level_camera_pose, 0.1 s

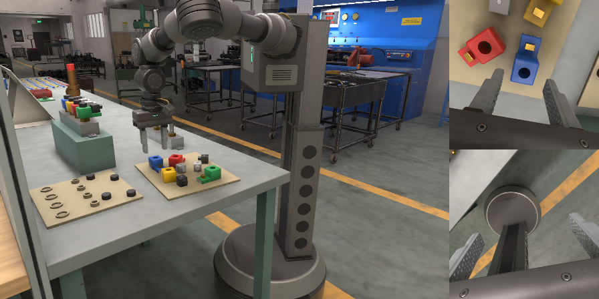R -129 90 1495, 0 100 0, -13 0 99, 110. L -219 326 944, 0 100 0, -83 0 -56, 52. Base. Camera 1253, 0 33 94, 100 0 0
R468522624500600500487500599110 L445581486500600500417500444052 B500500500

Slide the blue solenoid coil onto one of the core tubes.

L445582486
